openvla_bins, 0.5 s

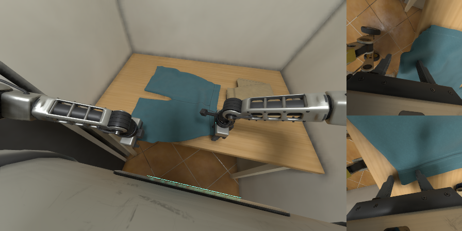R 202 84 571, 1 51 86, 21 -84 49, 58. L -165 108 560, 3 42 91, 21 -89 41, 67. Base. Head 12 57. Camera 542, 0 -54 -84

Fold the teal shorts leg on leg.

128 128 128 128 128 128 135 128 127 128 128 128 128 155 128 128 128 128 128
